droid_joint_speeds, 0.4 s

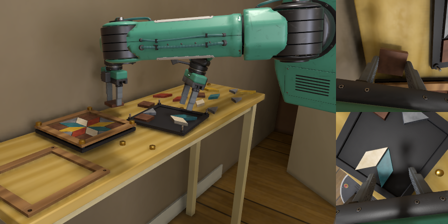R joints 88 18 -103 109 73 -65 40, 497 54 923, 14 22 -97, 83 -56 0, 68. L joints 83 29 -92 69 -94 82 -58, 725 206 918, 1 0 -100, -99 14 -1, 53. Torso joints 669. Base. Camera -171 976 1280, 60 -73 -33, -76 -64 4

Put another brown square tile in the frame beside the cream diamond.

[0.11, 0.33, -0.07, -0.04, 0.22, -0.03, -0.25, 0.39, 0.07, 0.25, -0.05, 0.70, -0.01, 0.05, 0.65, 0.61, -0.007, 0.000, 0.000, 0.000]
